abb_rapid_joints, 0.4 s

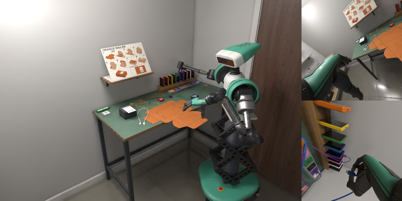R joints 14 68 11 93 -7 -105 -1, 329 -719 1095, -70 -58 -41, 64 -77 0, 2, tips 18 35 106, 19 59 107, 7 45 63, -10 43 57, -21 42 52. L joints 6 49 46 132 86 -95 -6, 370 340 1124, 24 -13 -96, -84 46 -27, 96, tips 15 12 123, 21 -106 124, 4 -106 125, -13 -107 122, -28 -104 102. Torso joints 268. Base. Camera 552 1536 1763, 7 -91 -42, -100 -5 -4
T_ROB_R: MoveAbsJ [14.1,68.4,10.6,93.2,-6.6,-105.2,-0.7], vmax, fine, tool0;
T_ROB_R: g_MoveTo 2.3;
T_ROB_R: Set_thumb [17.8,35.0,105.5];
T_ROB_R: Set_index [18.5,59.2,107.3];
T_ROB_R: Set_middle [6.6,45.4,63.2];
T_ROB_R: Set_ring [-10.0,42.7,57.0];
T_ROB_R: Set_little [-21.4,42.0,51.7];
T_ROB_L: MoveAbsJ [5.9,48.7,45.6,132.3,86.0,-95.3,-6.2], vmax, fine, tool0;
T_ROB_L: g_MoveTo 96.0;
T_ROB_L: Set_thumb [15.1,12.0,123.1];
T_ROB_L: Set_index [21.1,-105.7,124.2];
T_ROB_L: Set_middle [4.0,-106.2,125.3];
T_ROB_L: Set_ring [-12.5,-106.9,121.5];
T_ROB_L: Set_little [-28.1,-104.4,102.2];
Set_torso [267.7];
Set_base [0.0,0.0,0.0];

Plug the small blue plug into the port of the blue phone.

T_ROB_R: MoveAbsJ [14.2,68.4,10.5,93.2,-6.6,-105.2,-0.7], vmax, fine, tool0;
T_ROB_R: g_MoveTo 0.0;
T_ROB_R: Set_thumb [17.8,38.3,104.8];
T_ROB_R: Set_index [19.2,55.5,105.4];
T_ROB_R: Set_ring [-10.1,42.7,56.8];
T_ROB_R: Set_little [-21.0,42.0,51.9];
